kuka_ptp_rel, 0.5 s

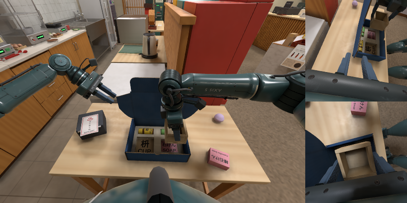R joints 89 22 -93 105 -92 99 -6, 398 -77 150, -1 -21 -98, -100 2 1, 82. L joints 64 54 -57 89 115 -79 -61, 498 197 209, 0 -72 -70, -100 0 0, 30. Torso joints 402. Base. Camera 113 3 535, 75 3 -66, 4 -100 0

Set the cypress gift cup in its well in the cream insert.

R: PTP_REL {A1 -3.83, A2 -19.99, A3 -2.05, A4 -16.24, A5 -2.24, A6 -1.93, A7 3.20}
R: GRIP(79.0)
L: PTP_REL {A1 0.00, A2 -0.04, A3 -0.04, A4 0.09, A5 -0.09, A6 0.07, A7 0.10}
